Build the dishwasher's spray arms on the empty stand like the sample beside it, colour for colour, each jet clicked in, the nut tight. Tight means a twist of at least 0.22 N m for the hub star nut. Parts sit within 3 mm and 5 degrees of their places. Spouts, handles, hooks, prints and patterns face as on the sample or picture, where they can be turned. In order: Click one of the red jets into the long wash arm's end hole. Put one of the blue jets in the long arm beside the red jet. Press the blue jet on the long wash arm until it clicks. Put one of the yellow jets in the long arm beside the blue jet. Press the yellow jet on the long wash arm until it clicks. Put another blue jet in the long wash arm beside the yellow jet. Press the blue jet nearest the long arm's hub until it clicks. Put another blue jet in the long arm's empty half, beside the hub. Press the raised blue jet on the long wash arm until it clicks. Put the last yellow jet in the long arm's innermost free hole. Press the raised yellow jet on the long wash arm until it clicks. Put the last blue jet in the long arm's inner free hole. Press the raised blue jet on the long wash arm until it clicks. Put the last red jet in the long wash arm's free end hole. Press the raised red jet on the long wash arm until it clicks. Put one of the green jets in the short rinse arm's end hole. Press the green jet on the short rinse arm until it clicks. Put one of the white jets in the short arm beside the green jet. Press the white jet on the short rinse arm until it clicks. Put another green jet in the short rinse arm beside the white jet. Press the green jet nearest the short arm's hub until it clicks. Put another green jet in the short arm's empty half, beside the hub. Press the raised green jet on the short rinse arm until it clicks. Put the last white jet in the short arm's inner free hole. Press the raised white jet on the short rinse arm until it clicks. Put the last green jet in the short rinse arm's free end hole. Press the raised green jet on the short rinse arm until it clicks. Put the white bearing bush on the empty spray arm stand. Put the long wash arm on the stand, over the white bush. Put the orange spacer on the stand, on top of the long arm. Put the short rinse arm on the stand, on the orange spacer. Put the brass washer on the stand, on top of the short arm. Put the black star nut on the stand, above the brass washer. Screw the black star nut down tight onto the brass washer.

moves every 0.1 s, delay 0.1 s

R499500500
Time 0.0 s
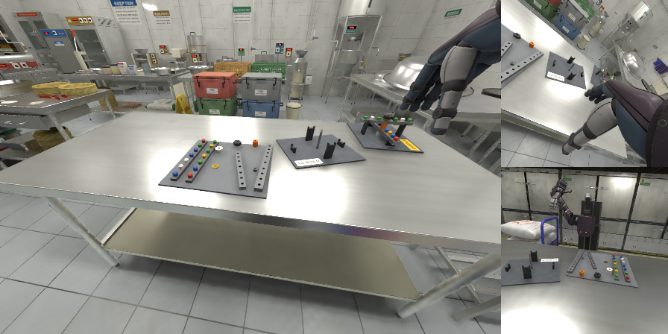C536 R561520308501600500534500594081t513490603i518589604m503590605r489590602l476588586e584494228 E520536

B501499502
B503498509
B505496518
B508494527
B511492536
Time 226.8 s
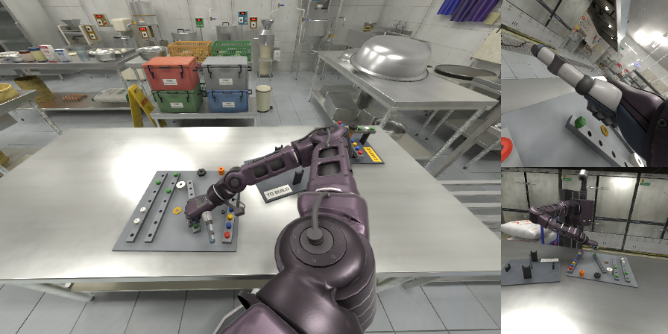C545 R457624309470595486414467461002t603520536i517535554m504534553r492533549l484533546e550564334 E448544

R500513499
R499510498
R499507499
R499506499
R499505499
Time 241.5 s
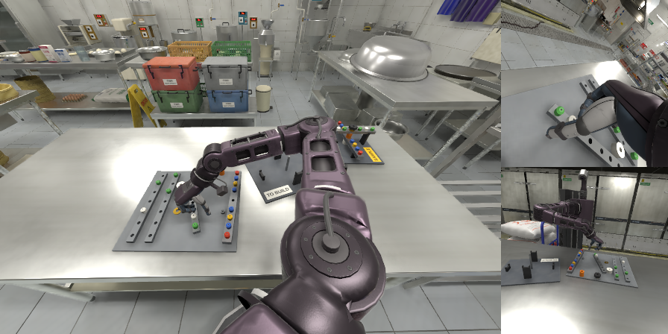C545 R454616318496600498409495459024t542493601i516530590m504531587r492532550l482532546e541560337 E448544

R500506498498501504500t519503491i500498493m500494487
R501507498498500506500t517504490i500499493m500499491
R501507498497500506500t517505488i500499493m500501493
R501507497497500506500t516505487i500499494m500502494
R500508497497500507500t515506486i500500493m500503494
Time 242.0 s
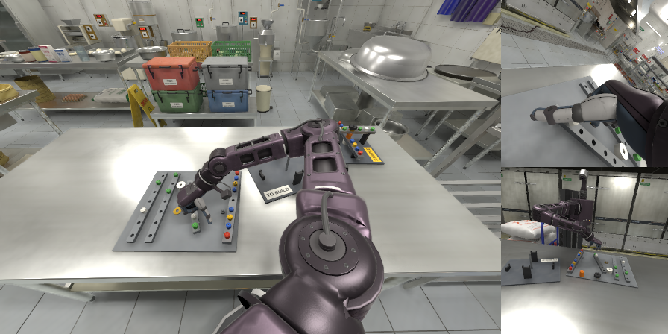C545 R454619318488599495409487459014t572498586i516525578m504523568r492532550l482532546e543562336 E448544

R500508498497500507500t513506486i500501494m500503495
R501508498498500506500t512506485i500501494m500503495
R501508498498500506500t511507484i500502494m500504495
R500508498497500506500t510508482i500502494m500504495
R500507498497500506500t508510480i500502494m500504495
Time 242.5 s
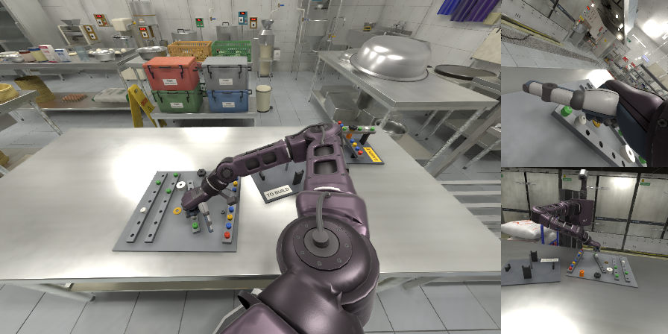C545 R454623317477597490412475460008t593507564i516526568m504528559r492532550l482532546e546564335 E448544

R500505498498500505500t507511479i501503495m500504496
R500503498i501503495
Ri501503495
Ri500503495
Ri500504496
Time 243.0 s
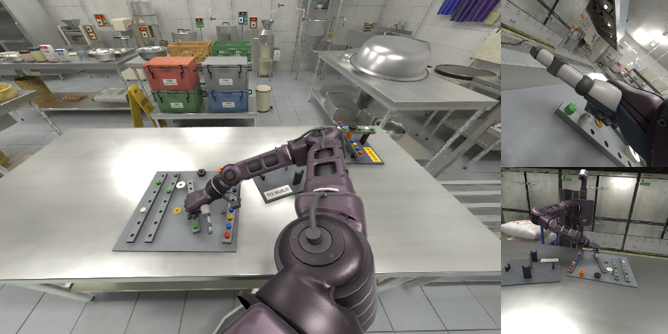C545 R454625316470595487414467461000t603520537i517530559m504534554r492532550l482532546e547566334 E448544

R500500499i500501499l501500500
R500505500i500501499
R500510501i500501499l501500500
R500510500l501500500
R500507499
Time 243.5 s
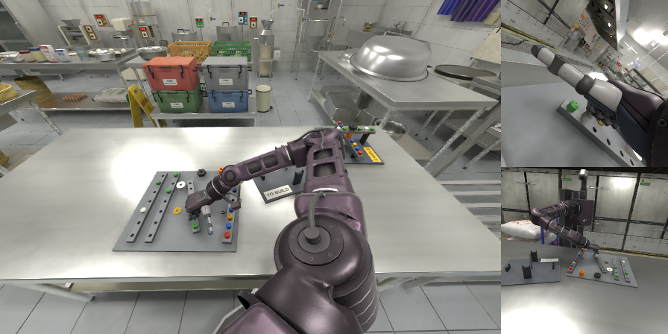C545 R454628316470595486414467461001t603520537i517533555m504534554r492532550l483532546e547567334 E448544

R500506498i500501499l501501500
R500506498m501500500
R500509499m501500501l501501500
R501511500
R501512499l501500500
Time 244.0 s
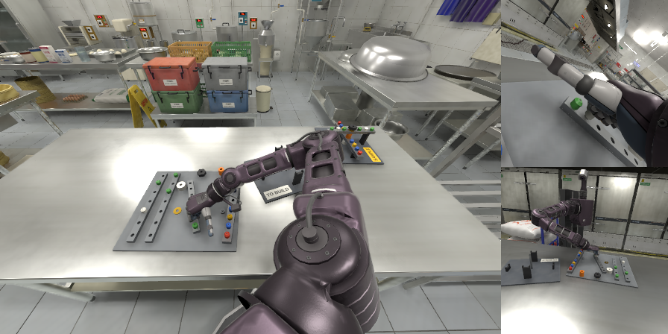C544 R454630317469594487414467461002t603520537i517535554m505534553r492533550l484533546e546568335 E448544

R501512499
R500509499m499499501
Rm499498501
Rm499498500
hold
R500507499
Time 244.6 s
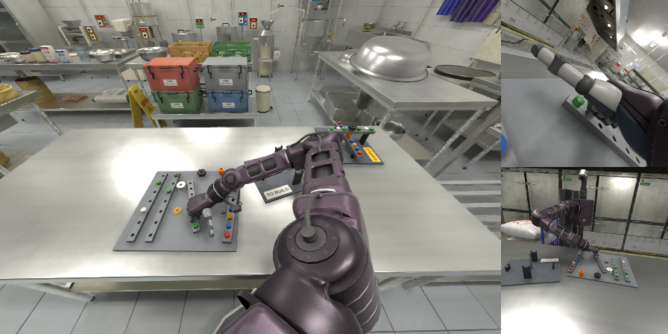C544 R454631317469594487414467461002t603520537i517535553m504535553r492533550l484533546e546569335 E448544

R500501499
R499492498
R499480498m501498500e502486502
R499472498m501500500e505484501
R499479498
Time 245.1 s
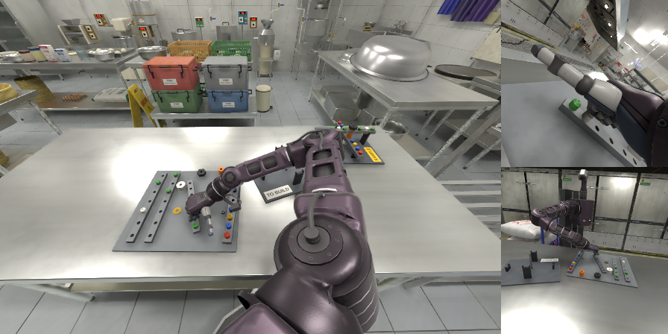C545 R454627316470595487414468461001t603520537i517535553m504533553r492533550l484533546e547566334 E448544

Rm500501500
hold
hold
R496494502501500499500t491488525i500496521m499501529r499501506l498500504
R491489506501500498500t473481546i501509544m501525552
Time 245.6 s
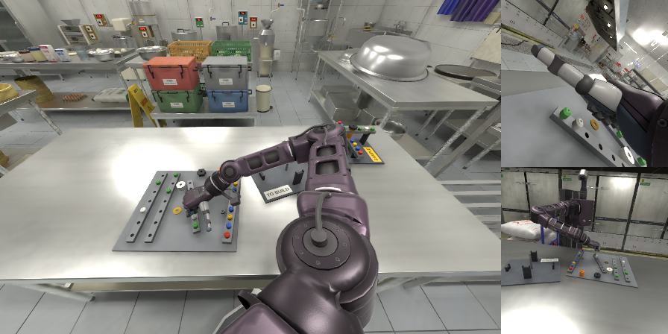C545 R454622316470595487414468461001t603520537i517535553m505533553r492533550l484533546e548564334 E448544

R480492516502500496500t449480556i503525548m501527547
R469498527503500493500t429489545
R461501534504500491500t433499524l500500501
R459503536504500490500
R458503537505500490500t481508501e446501505
